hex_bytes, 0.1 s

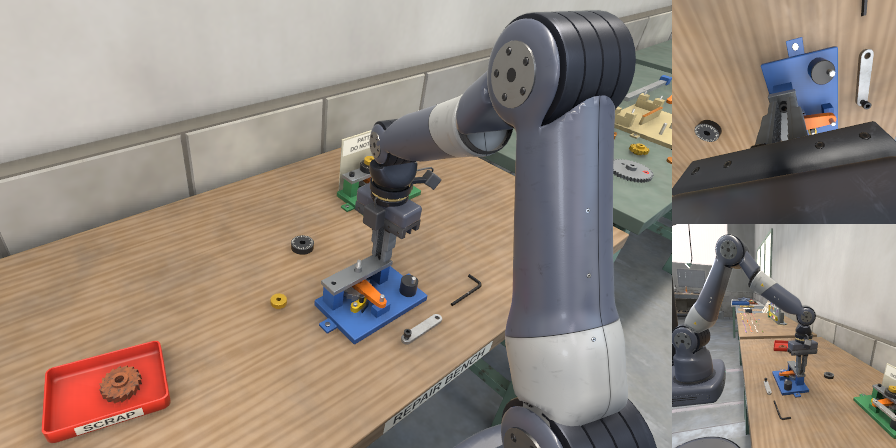R 116 560 678, 1 100 0, 68 -1 -73, 11. Base. Camera 641, 3 59 80, 100 -5 0

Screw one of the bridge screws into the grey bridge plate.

8008028008207F4A9DFFF800800800
